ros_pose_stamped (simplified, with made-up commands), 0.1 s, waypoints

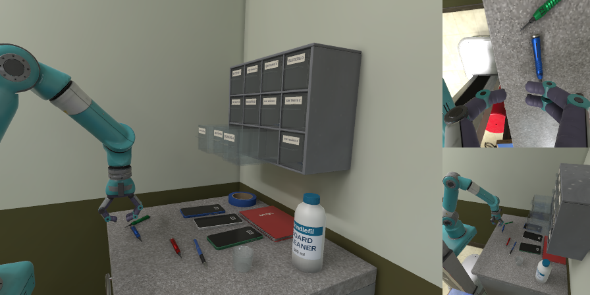R 208 -299 57, 0 0 -100, 4 -100 0, 21, tips 0 -19 108, 10 17 109, -10 17 109. Camera -521 -312 372, 92 -35 -15, -35 -94 2
pose: {position: {x: 0.2078, y: -0.2989, z: 0.0572}, orientation: {x: 1.000, y: 0.018, z: -0.002, w: 0.000}}
gripper: {position: 0.0215}
thumb: {thumb_x: 0.0000, thumb_y: -0.0187, thumb_z: 0.1081}
index: {index_x: 0.0097, index_y: 0.0172, index_z: 0.1093}
middle: {middle_x: -0.0097, middle_y: 0.0172, middle_z: 0.1093}

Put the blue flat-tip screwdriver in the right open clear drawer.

pose: {position: {x: 0.2115, y: -0.3003, z: 0.0572}, orientation: {x: 1.000, y: 0.016, z: -0.001, w: 0.001}}
gripper: {position: 0.0214}
thumb: {thumb_x: 0.0000, thumb_y: -0.0185, thumb_z: 0.1080}
index: {index_x: 0.0097, index_y: 0.0174, index_z: 0.1096}
middle: {middle_x: -0.0097, middle_y: 0.0174, middle_z: 0.1096}
